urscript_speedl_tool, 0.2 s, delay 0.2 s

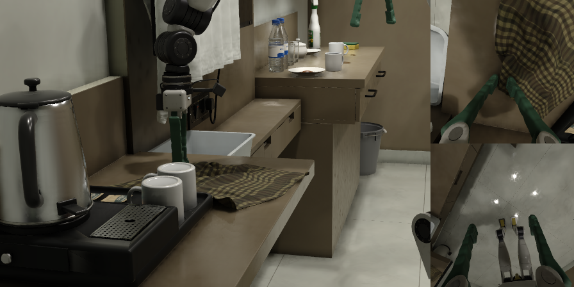R 469 172 2180, 0 100 0, 88 0 47, 124. L -91 414 1535, 0 100 -5, -12 -5 -99, 21. Camera 1182, -1 24 97, 100 3 0

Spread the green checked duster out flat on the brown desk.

speedl(in_tool([0.000, 0.000, 0.000, 0.00, 0.00, 0.00]), a=5) # right
rq_move(0) # right
speedl(in_tool([0.001, 0.013, 0.002, 0.00, 0.00, 0.00]), a=5) # left
rq_move(238) # left
